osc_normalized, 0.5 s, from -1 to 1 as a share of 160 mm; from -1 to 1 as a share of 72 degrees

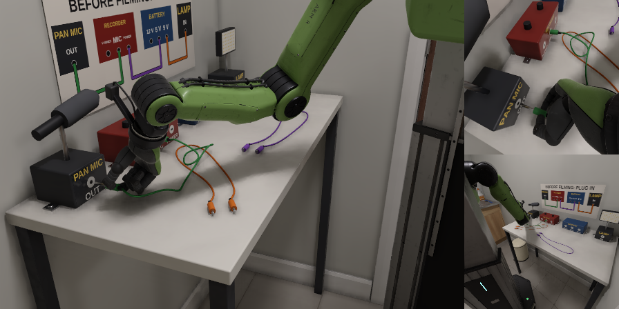R 490 -398 26, 68 -14 -72, -68 -49 -55, 3, tips 19 33 106, 19 58 108, 7 45 63, -10 43 57. Base. Camera 725 310 419, -54 -74 -41, -80 60 -2

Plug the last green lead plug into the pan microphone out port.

[0.039, -0.073, -0.005, -0.009, 0.015, -0.002, 1.00, 0.000, 0.000, 0.000, 0.000, 0.000, 0.000, 0.000, 0.000, 0.000, 0.000, 0.000, 0.000, 0.000, 0.000, 0.000]
